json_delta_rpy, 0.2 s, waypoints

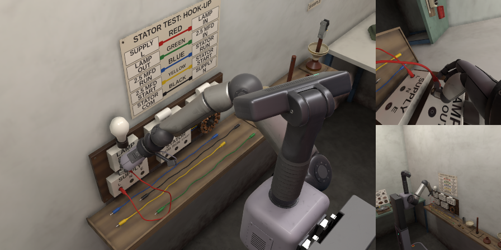R 542 109 216, 49 -6 -87, 11 99 0, 2, tips 12 29 90, 15 49 92, 6 38 53, -9 37 47. Base. Camera -167 515 1181, 52 -50 -70, -70 -71 -1

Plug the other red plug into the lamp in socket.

{"arm": {"position": {"x": 0.8, "y": 0.2, "z": -1.0}, "rotation": {"roll": 0.4, "pitch": 3.2, "yaw": 1.0}, "grip": 0.00, "thumb": {"thumb_x": 1.2, "thumb_y": 6.2, "thumb_z": -2.9}, "index": {"index_x": 1.3, "index_y": -6.2, "index_z": -4.0}, "middle": {"middle_x": 0.0, "middle_y": -0.7, "middle_z": 0.5}, "ring": {"ring_x": 0.5, "ring_y": -0.4, "ring_z": 0.0}}}
